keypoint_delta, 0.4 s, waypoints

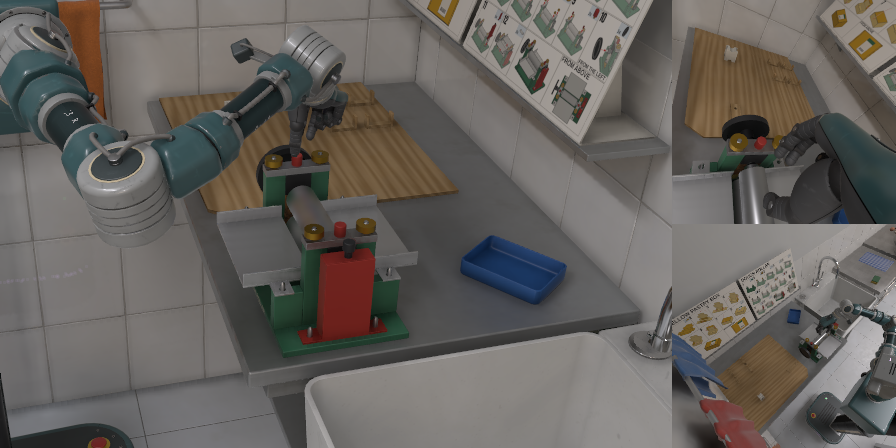R -19 638 1328, -12 98 14, 25 -10 96, 38, tips 15 20 124, 24 73 126, 6 73 125, -10 40 66, -21 39 59. Base. Camera 1739, 3 51 86, 100 -6 0

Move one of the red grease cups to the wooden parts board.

R479504582550499468491507478t500501500i500500500m500500500r500499500l500500500 B500500500
